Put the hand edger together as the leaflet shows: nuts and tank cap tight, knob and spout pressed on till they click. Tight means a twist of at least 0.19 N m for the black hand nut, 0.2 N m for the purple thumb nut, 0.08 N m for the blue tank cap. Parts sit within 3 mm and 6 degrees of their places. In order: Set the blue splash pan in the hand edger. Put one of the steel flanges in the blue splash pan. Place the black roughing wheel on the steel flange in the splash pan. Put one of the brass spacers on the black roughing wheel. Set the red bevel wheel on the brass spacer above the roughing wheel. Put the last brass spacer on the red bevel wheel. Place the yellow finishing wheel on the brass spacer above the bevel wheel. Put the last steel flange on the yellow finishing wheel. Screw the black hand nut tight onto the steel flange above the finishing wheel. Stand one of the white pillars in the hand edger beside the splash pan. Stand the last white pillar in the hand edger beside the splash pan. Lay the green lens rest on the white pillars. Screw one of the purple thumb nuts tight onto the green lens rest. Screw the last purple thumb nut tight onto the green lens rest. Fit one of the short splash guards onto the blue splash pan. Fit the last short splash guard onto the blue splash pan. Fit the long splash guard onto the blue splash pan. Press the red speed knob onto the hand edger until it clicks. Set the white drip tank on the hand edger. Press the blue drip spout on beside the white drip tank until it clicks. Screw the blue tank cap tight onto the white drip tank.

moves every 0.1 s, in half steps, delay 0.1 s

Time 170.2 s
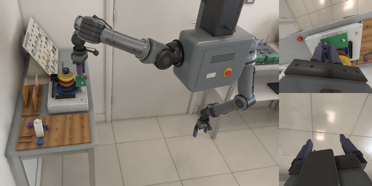C537 R646853596500600500587500550094e676727547 L438710559500600500478500402026e465613495

L502518499501500502500
L500514500
L500508500500508500500
L500504500500550500500
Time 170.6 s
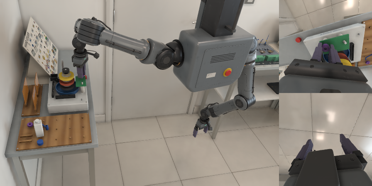C537 R646853596500600500587500550094e676727547 L438713559499600500477500403026e464615495

L500502500500594500500
L500502500500612500500e511466521
L500502500500616500500
L500502500498616501500
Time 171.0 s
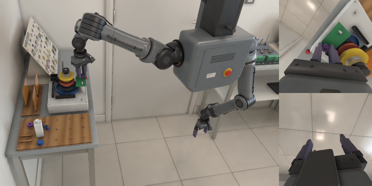C537 R646853596500600500587500550094e676727547 L438713559500600501420500440026e465610497

L500502500498616501500
L500502500500618500500e514466527
L500502500500616500500
L500502500498616501500
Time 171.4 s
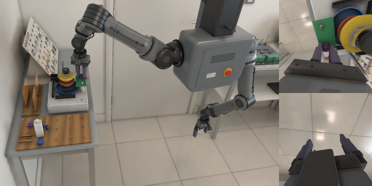C537 R646853596500600500587500550094e676727547 L438713559500600500403500525026e468603502

L500502500500616500500
L500502500500616500500e518470531
L500502500501616502500
L500502500501616502500
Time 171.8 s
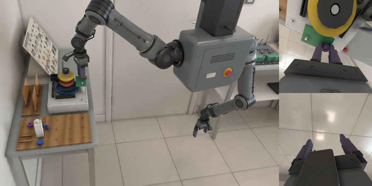C537 R646853596500600500587500550094e676727547 L438713559500600500459500591026e472597508

L500502500498616501500e506490515
L500502500498616501500e497502499
L500502500500616500500e500500500
L500500500500616500500e502498504
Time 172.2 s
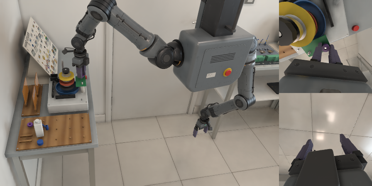C537 R646853596500600500587500550094e676727547 L438714559500600500546500589026e473594511

L500500500500616500500e499502498
L501500502500616500500e498502496
L500500500500616500500e501498502
L500500500500616500500e500500500
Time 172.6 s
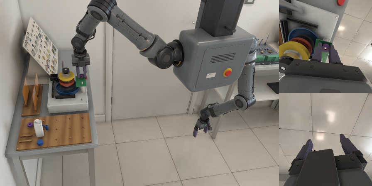C537 R646852596500600500587500550094e676727547 L438714559500600500598500520026e474594512

L500500500500616500500e500500500
L500500500500616500500e501498502
L500500500500616500500e498502496
L500500500500616500500
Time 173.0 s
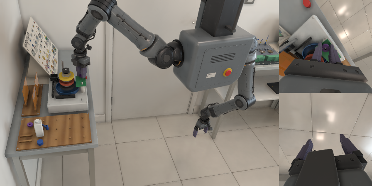C537 R646852596500600500587500550094e676727547 L438714559500600500577500436026e474594512

L500500500500608500500
L500500500500568500500
hold
hold
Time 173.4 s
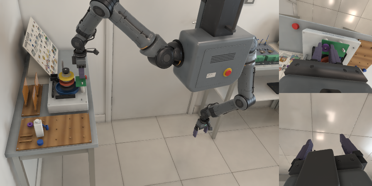C537 R646852596500600500587500550094e676727547 L438714559500600500524500403026e475592515

L500500500500500500500
L500500500500502500510
hold
hold
hold
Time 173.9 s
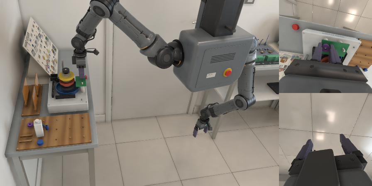C537 R646852596500600500587500550094e676727547 L438714559500600500523500403026e475591515

L500500500500490500500
L500500500500450500500
L500500500500406500500
L500500500500386500500
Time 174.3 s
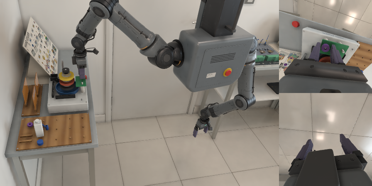C537 R646852596500600500587500550094e676727547 L438714559500600500548500412036e474594512

L500500500500384500500
L500500500500384500500
L500500500500384500500
L500500500500384500500
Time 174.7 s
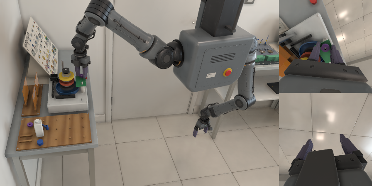C537 R646852596500600500587500550094e676727547 L438714559500600500596500472036e471598506

L500500500500384500500
L500500500500384500500
L500500500500384500500
L500500500500384500500
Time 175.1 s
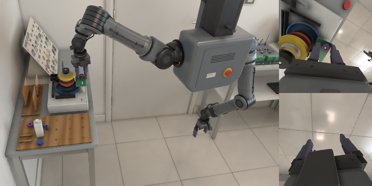C537 R646852596500600500587500550094e676727547 L438713559500600500582500557036e467605500

L500500500500384500500
L500500500500384500500
L500500500500384500500
L500502500500384500500
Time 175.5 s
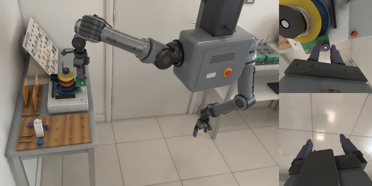C537 R646852596500600500587500550094e676727547 L438713559500600501506499600036e464613496

L500500500500384500500
L500500500499384498500e499502503
L500500500499384498500
L500500500500384500500e501496502
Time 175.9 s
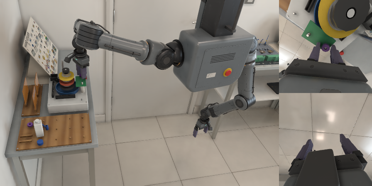C537 R646853596500600500587500550094e676727547 L438713559500600501426500567036e463618494

L500500500500384500500
L500500500500384500500e501496502
L500502500500392500465e502494504
L500500500500434500500
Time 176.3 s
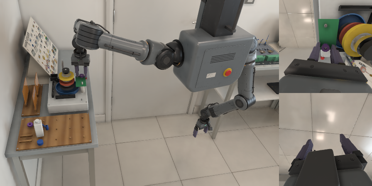C537 R646853596500600500587500550094e676727547 L438714559500600500401500484036e463618494

L500500500500476500500
hold
L500500500
hold
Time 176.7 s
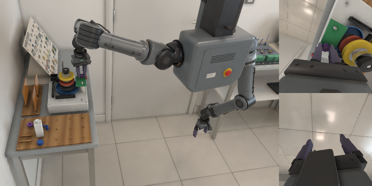C537 R646852596500600500587500550094e676727547 L438713559499600500411499455025e463618494

L500500500500510500500
L500500500500550500500
L500500500500594500500
L500500500500612500500
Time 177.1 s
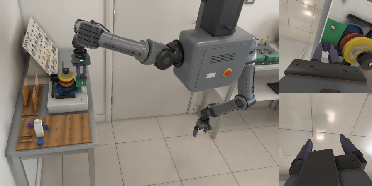C537 R646853596500600500587500550094e676727547 L438714559499600500404500471025e463617494

L500500500500616500500e511464517
L500500500500618500500
L500500500500616500500
L500500500498616501500
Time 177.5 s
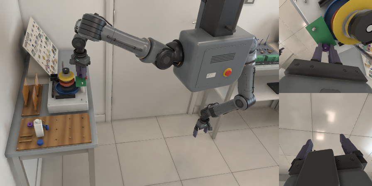C537 R646853596500600500587500550094e676727547 L438714559500600500417500556025e465610498

L500500500498616501500e515464524
L500500500500616500500
L500500500500616500500
L500500500500616500500
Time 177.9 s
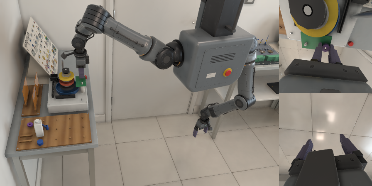C537 R646853596500600500587500550094e676727547 L438714559500600500491500600025e468603502

L500500500500618500500e517468532
L500500500498618501500
L500500500498616501500
L500500500500616500500e513482525
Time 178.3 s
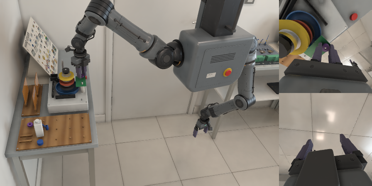C537 R646853596500600500587500550094e676727547 L438714559500600500573500568025e472596509

L500500500500616500500e507490514
L500500500501616502500e501498502
L500500500500616500500e501498502
L500500500500616500500e502498504
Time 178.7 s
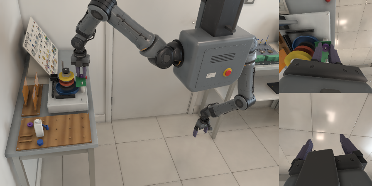C537 R646852596500600500587500550094e676727547 L438714559500600500599500486025e474594512

L500500500500616500500e498502496
L500500500500616500500
L500500500501608502500
L500500500501568502500
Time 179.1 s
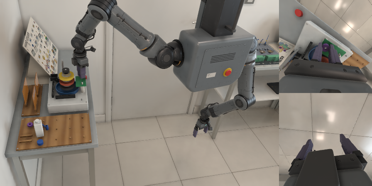C537 R646852596500600500587500550094e676727547 L438714559500600500551500414025e474593513

hold
L500500500500504500500
hold
hold
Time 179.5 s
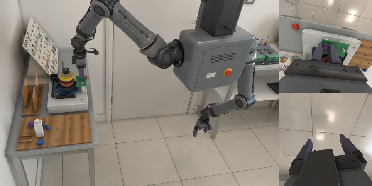C537 R646853596500600500587500550094e676727547 L438714559500600500523500403025e476591516

L500500500500498500511
hold
hold
hold
